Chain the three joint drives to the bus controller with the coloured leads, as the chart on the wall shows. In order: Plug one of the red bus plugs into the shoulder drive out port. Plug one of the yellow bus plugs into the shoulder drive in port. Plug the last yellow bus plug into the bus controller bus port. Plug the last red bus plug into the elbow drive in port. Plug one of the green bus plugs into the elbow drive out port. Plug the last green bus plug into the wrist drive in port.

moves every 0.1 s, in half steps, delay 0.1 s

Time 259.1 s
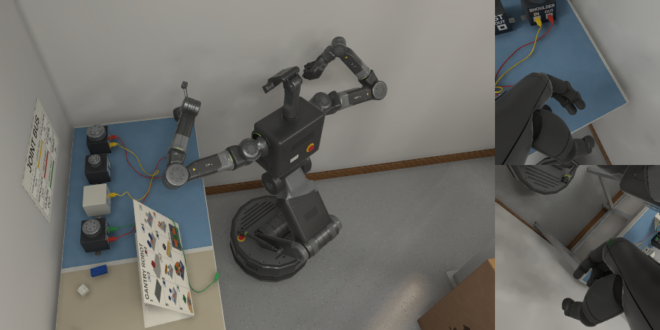C553 R580836659437555555484560422018t515524624i515570626m506543574r490540566l479539560e668844636 L440845586532572562591459500038t515480624i524427625m506427626r490459566l478461560e438828488

B473532580
B473532580
B473532578
B475531575
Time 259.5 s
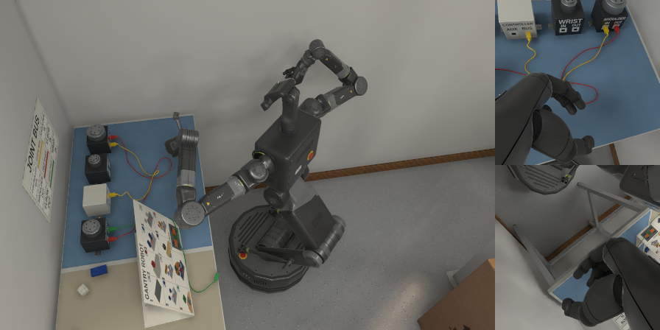C553 R554836644426555539503560420018t515524624i515570626m506543574r490540566l479539560e645844642 L435845540516571568589459522038t515480624i524427625m506427626r490459566l478461560e456828445

B477528569
B480525562
B483521552
B486518543
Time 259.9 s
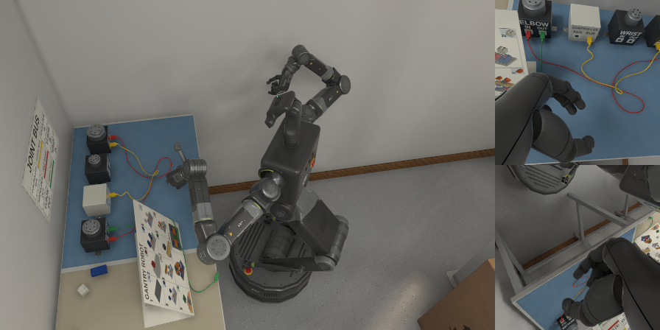C553 R537836628420554525516560422018t515524624i515570626m506543574r490540566l479539560e624844643 L439845506504571570584459537038t515480624i524427625m506427626r490459566l478461560e479828411

B490513532
B494509521
B497504510
B500504507
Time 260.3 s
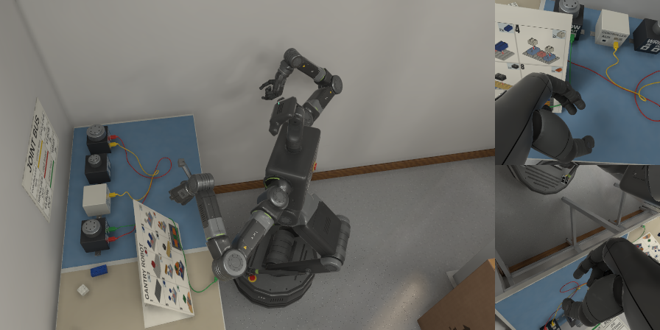C553 R529836618418554517525560424018t515524624i515570626m506543574r490540566l479539560e613843642 L443845486497571570579459545038t515480624i524427625m506427626r490459566l478461560e493828397

B502507515
B504514527
B505520539
B506526549
